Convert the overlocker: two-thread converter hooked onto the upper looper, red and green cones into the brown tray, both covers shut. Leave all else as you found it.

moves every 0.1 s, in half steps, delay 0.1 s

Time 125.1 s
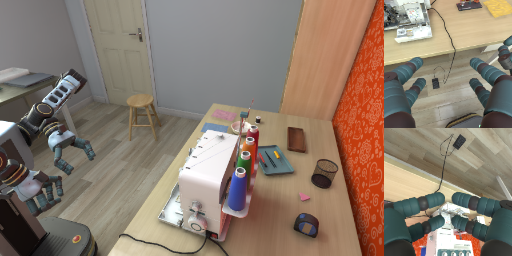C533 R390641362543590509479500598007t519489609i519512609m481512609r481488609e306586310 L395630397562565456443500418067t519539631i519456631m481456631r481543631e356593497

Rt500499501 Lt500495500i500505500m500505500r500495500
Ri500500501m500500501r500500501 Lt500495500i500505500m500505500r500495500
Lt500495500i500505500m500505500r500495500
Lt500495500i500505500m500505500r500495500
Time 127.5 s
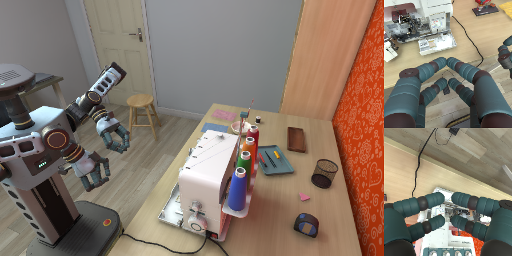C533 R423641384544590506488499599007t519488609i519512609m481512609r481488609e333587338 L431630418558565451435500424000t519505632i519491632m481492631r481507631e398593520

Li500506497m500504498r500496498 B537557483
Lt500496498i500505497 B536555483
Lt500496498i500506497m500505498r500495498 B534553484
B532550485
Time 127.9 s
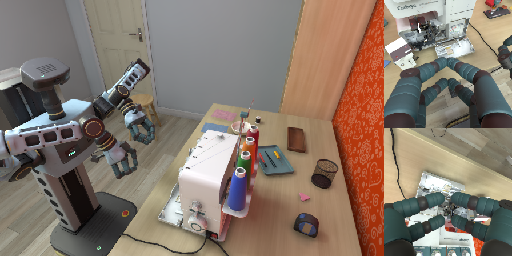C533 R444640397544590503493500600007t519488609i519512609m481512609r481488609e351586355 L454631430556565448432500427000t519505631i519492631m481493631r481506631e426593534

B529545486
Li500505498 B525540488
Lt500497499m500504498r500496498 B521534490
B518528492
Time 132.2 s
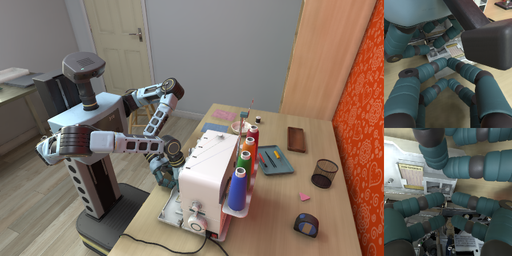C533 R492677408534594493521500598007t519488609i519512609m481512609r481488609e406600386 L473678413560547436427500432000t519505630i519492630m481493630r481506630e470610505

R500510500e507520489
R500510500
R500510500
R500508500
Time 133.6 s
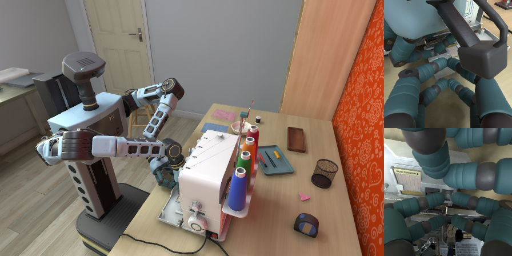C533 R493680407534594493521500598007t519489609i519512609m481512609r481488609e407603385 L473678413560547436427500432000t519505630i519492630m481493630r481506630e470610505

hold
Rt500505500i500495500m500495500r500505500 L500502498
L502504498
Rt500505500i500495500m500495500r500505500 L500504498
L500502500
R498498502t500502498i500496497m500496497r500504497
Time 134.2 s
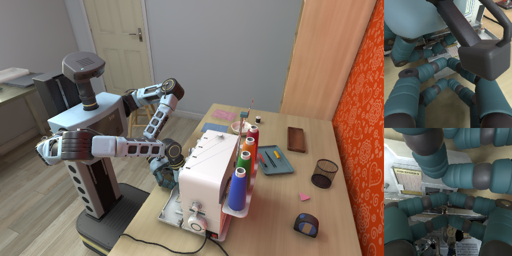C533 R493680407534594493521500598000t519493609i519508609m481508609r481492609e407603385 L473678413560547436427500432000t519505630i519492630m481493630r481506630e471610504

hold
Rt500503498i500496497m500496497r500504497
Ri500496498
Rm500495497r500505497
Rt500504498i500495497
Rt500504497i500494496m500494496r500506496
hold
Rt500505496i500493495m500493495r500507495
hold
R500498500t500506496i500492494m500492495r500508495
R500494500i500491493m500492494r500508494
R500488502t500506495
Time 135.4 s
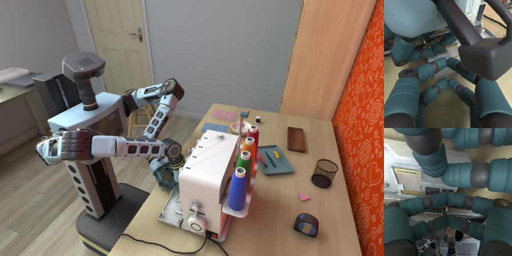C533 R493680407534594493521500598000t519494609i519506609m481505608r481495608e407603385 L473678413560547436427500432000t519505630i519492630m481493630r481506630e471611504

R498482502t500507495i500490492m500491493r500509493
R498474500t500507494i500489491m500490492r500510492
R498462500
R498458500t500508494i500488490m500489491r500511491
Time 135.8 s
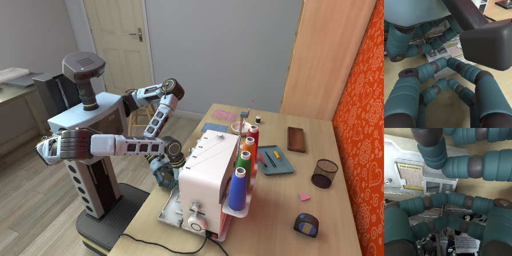C533 R493677407534594493521500598000t519494609i519506609m481505608r481495608e407602385 L473678413560547436427500432000t519505630i519492630m481493630r481506630e471611504

R498460502
R498472502t500509493i500487489m500488490r500512490
hold
Ri500486487m500487489r500513489
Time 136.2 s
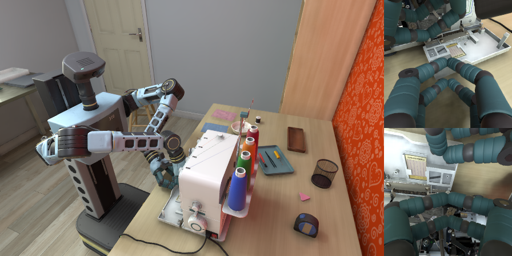C533 R493671408534594493521500598000t519494609i519506609m481505608r481495608e405600385 L473678413560547436427500432000t519505630i519492630m481493630r481506630e471611504

hold
R498498500t500510492i500485486m500487488r500513488
hold
Rt500510491i500484485m500486487r500514487
L491496509
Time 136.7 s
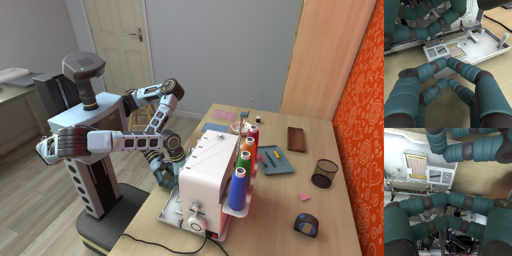C533 R493671408534594493521500598000t519494609i519506609m481505608r481495608e405600385 L473678413560547436427500432000t519505630i519492630m481493630r481506630e471611504

Rt500511491i500483484m500485486r500515486 L482488518502500502500
L467476539504500503500
L459458556507502505500
L473434568509506507500
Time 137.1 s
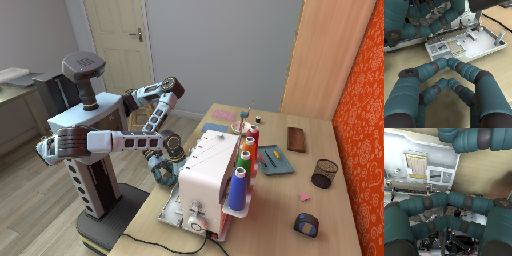C533 R493671407534594493521500598000t519494609i519506609m481505608r481495608e405600385 L471677416560548436427500432000t519505630i519492630m481493630r481506630e471609506

R496498503 L494414575511512509500e483434619
R486498504499498496500 L514398575513516510500
R473496506499496490500t500511490i500482483m500484485r500516485 L526390573514518512500
R445492511496492482500 L537390570508520515500
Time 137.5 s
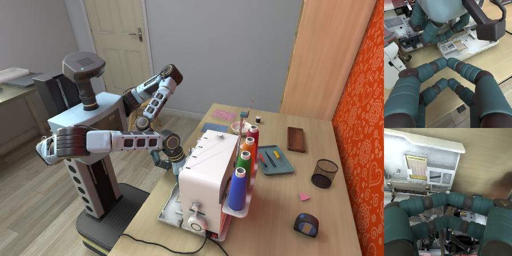C533 R492671408535593493520500598000t519494609i519506609m481505608r481495608e405599384 L469662429553556436423501437000t519505630i519492630m481493630r481506630e468599524

R421492514495490474500 L549396566498522518500
R408502518496486466500e418460458 L561414563485520522500
R406518518497484462500e422488444 L572432557473518524500
R420538519499482464500e440526431 L575452547467516523500
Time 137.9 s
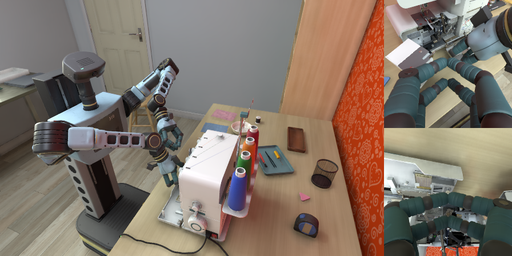C533 R480670410550586492514500599000t519494609i519506609m481505608r481495608e394592380 L478646440538560430416491447000t519505630i519492630m481493630r481506630e462599551

R438550518502482467500e460576414 L576468540464512521500
R458548516503484473500e477600418 L571476535464510519500
R475534507501490480500e483598434 L564482530468508516500
R486518502e489566461 L550484524475506511500
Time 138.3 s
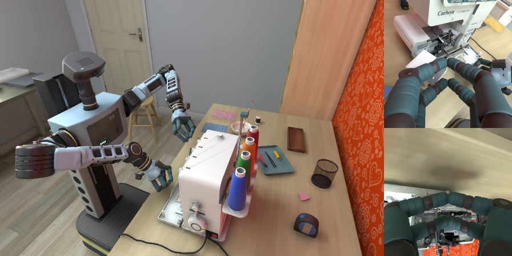C533 R470677413565576498505498600000t519494609i519506609m481505608r481495608e385601367 L490641447525548416415470457000t519505630i519492630m481493630r481506630e460612567

R494508499499498494500 L533490518483504508500
L517494510
hold
L500498500498500500500
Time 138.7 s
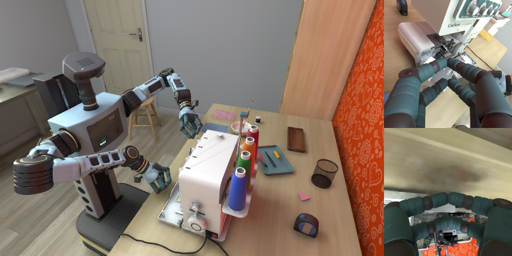C533 R469679413568573499503498600000t519494609i519506609m481505608r481495608e384609362 L496639449521541411415462462000t519505630i519492630m481493630r481506630e459618570

hold
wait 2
R496504501
R494510501
R490512499e499518492
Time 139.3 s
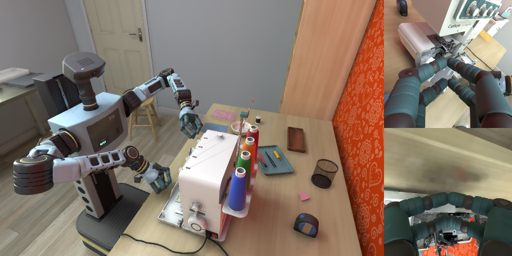C533 R469679413568573499503498600000t519494609i519506609m481505608r481495608e384610362 L496639449521541411416461463000t519505630i519492630m481493630r481506630e459619571

R486510500e497522490
R486508500504500499500e490526485
R486508500506500499500e488526485
R486506500508500499500t500511491i500482482e484528484
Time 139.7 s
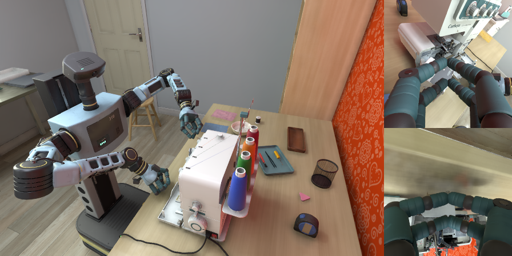C533 R468681413568573500503498600000t519494609i519506609m481505608r481495608e383613360 L496639449521541411416461463000t519505630i519492630m481493630r481506630e459618571

R486506500510500499500e480528483
R488504500512500500500e478528483
R490502497514500500500e476528485
R490502499514500500500e476528485
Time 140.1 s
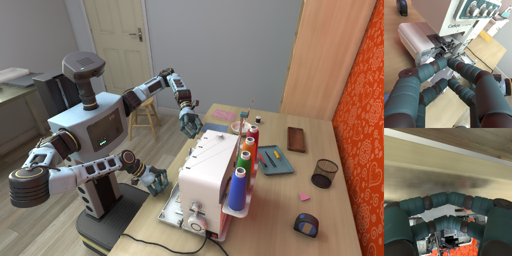C533 R466682413568573503503493600000t519494609i519506609m481505608r481495608e380617357 L496639449521541411416461463000t519505630i519492630m481493630r481506630e459618571

R490502497514500498500e474528485
R490502499514500498500e476528487
R492502499512500498500e481524490
Re489516495
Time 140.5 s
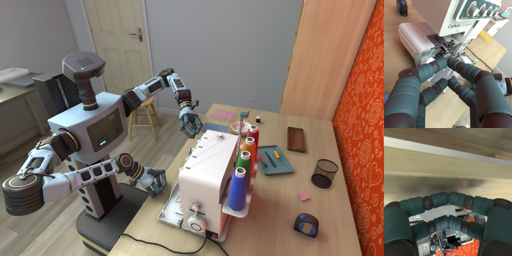C533 R464683413569572509503484599000t519495608i519506609m481505608r481495608e376622355 L496639449521541411416461463000t519505630i519492630m481493630r481506630e459618571

hold
Ri500482480
hold
hold
Rt500506496i500489491m500491493r500509493
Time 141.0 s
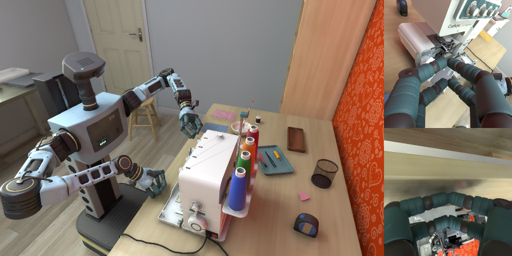C533 R464683413569572512503481598000t519495608i519506609m481505608r481495608e374624354 L496639449521541411416461463000t519505630i519492630m481493630r481506630e459619571

Rt500500501i500500501m500499500r500499500
Rt500498500i500502500m500502500r500498500
Rt500495500i500505500m500505500r500495500
R498500500500500500500t500495500m500505500r500496500
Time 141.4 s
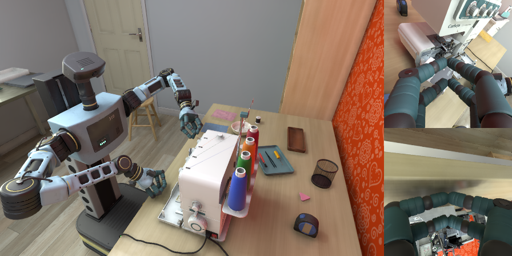C533 R464683413569572512503481598000t519494609i519507610m481506609r481493609e374624354 L496639449521541411416461463000t519505630i519492630m481493630r481506630e459619571

hold
hold
Rr500499500
R498498498t500499500
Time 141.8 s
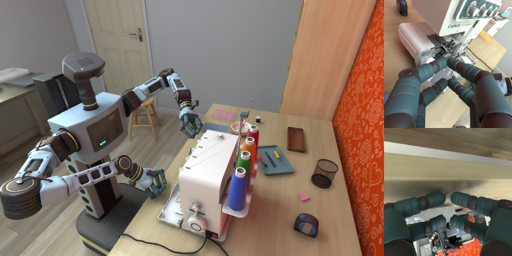C533 R464683413569572512503481598006t519489609i519511609m481511609r481489609e374624354 L496639449521541411416461463000t519505630i519492630m481493630r481506630e459618571

R498496500496500503500e504506499
R498496500493502505500t500499500e512506502
R498496502487502508500
R498498502479504511500
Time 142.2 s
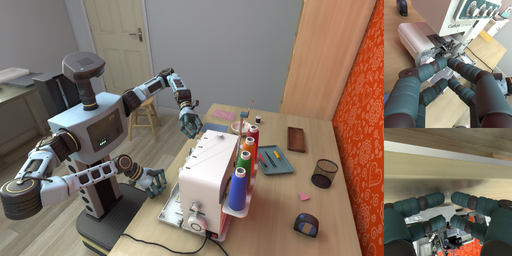C533 R464683413568573510504483598007t519488609i519511609m481511609r481489609e375624354 L496639449521541411416462463000t519505630i519492630m481493630r481506630e459618571

R500500502472504514500m500501500
R500500502468506518500
R501500504466506519500 Lt500499500
R501500504466506519500
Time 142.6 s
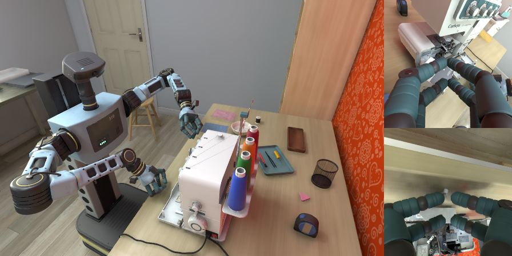C533 R464683413563578500506495600007t519488609i519511609m481511609r481489609e382621357 L496639449521541411416462463000t519505630i519492630m481493630r481506630e459618571

R501500504470506516500 Lt500499499
R500500502476506513500 Lt500498499
R500500502481504511500
hold
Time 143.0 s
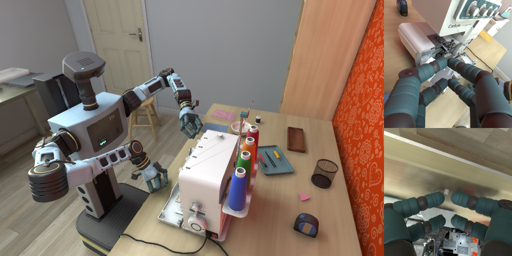C533 R464683413553582482509516598007t519488609i519511609m481512609r481489609e392617363 L496639449521541411416461463000t519506630i519492630m481493630r481506630e459618571

hold
hold
hold
hold
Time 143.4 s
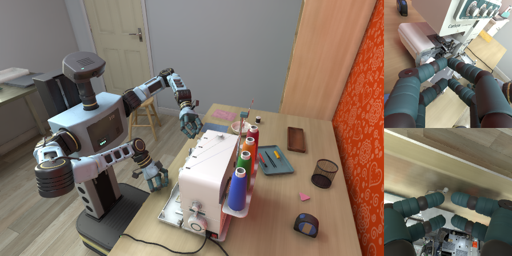C533 R464683413551583477510520597007t519488609i519511609m481512609r481489609e394616365 L496639449521541411416461463000t519505630i519492630m481493630r481506630e459618571

hold
hold
hold
hold
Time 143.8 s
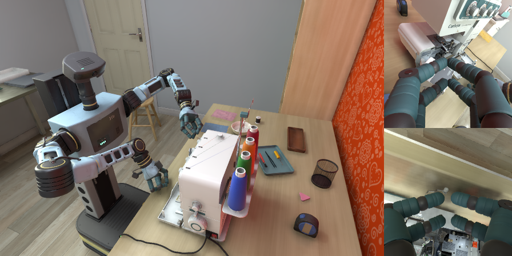C533 R464683413551583477510520597007t519488609i519511609m481512609r481489609e394616365 L496639449521541411416461463000t519505630i519492630m481493630r481506630e459618571

hold
hold
hold
hold
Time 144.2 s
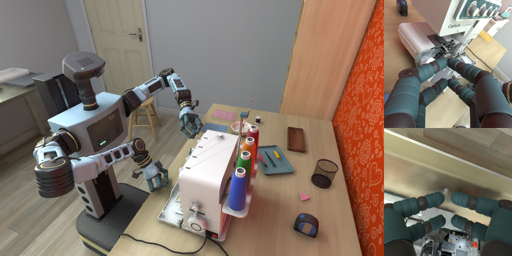C533 R464683413551583477510520597007t519488609i519511609m481512609r481489609e394616365 L496639449521541411416461463000t519505630i519492630m481493630r481506630e459618571

hold
hold
hold
hold
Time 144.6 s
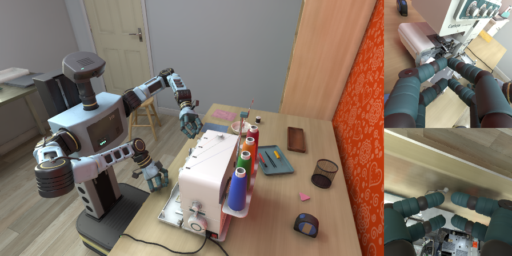C533 R464683413551583477510520597007t519488609i519511609m481512609r481489609e394616365 L496639449521541411416461463000t519505630i519492630m481493630r481506630e459618571

hold
R498494498t500503500i500496499m500496500r500503500
R496488499502496500500t500505500i500495499m500495500r500505500
R492488499508490501500i500495500m500495500
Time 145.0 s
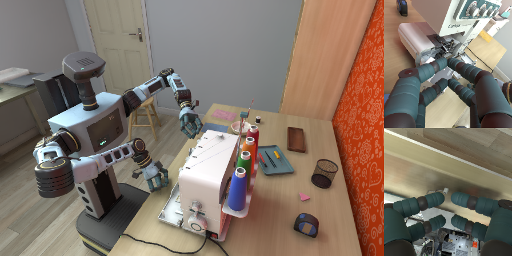C533 R464683413551583477510520597007t519488609i519511609m481512609r481489609e394616365 L496639449521541411416461463000t519505630i519492630m481493630r481506630e459618571

R488492498516484500500t500505500i500495500m500495500r500505500
R483498496522476501500t500501499i500498499m500497499r500502499
R481502496526474501500t500505496i500492494m500492494r500508494 Lt500498499
R483502496524474501500t500503497i500495496m500495496r500505496
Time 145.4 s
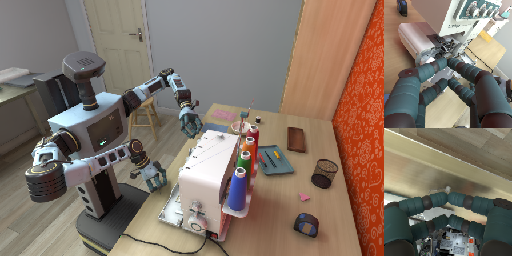C533 R463682413552585488502513599000t519493609i519506610m481507610r481493609e388617361 L496639449521541411416461463000t519505630i519492630m481493630r481506630e459618571

R488502498520480499500t500502499i500498498m500497498r500503498
R494506499512486498500i500498499m500498499r500502499
R498510500508492499500t500501500i500499499m500499499r500501499
R502508502
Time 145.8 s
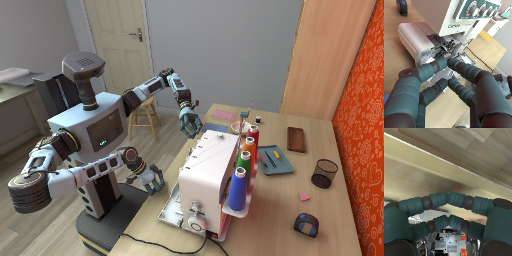C533 R461683413552585505489501599000t519494609i519506608m481506609r481494609e380621356 L496639449521541411416461463000t519505630i519492630m481493630r481506630e459618571

R504504501t500501499
R506500501
R506500501
R506500501e509492505
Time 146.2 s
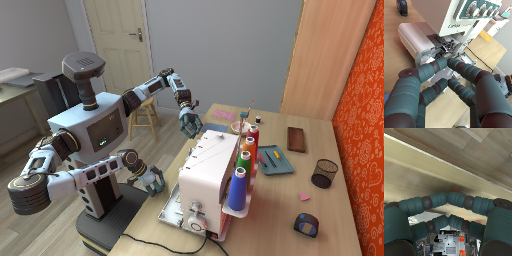C533 R461684413552585507487500599000t519493609i519506609m481507609r481494609e380622356 L496639449521541411416461463000t519505630i519492630m481493630r481506630e459618571

R506500501
R506498501
hold
hold
